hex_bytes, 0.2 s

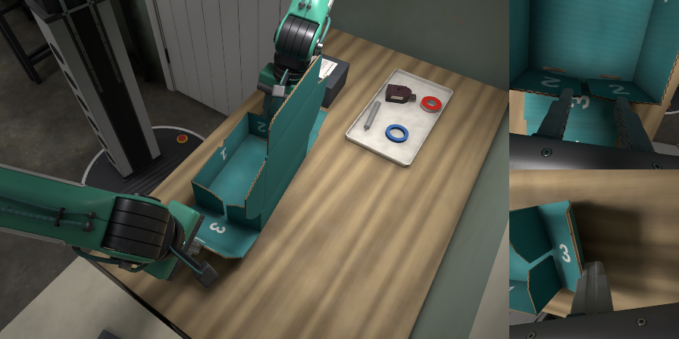R -114 617 283, 18 93 31, -44 36 -83, 0. L 47 637 619, -15 99 -5, -87 -11 48, 46. Base. Camera 1502, -1 81 59, 100 1 0

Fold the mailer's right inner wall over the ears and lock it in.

8036BA7A16997EB7EDFF683F7FC801800800800954800801803
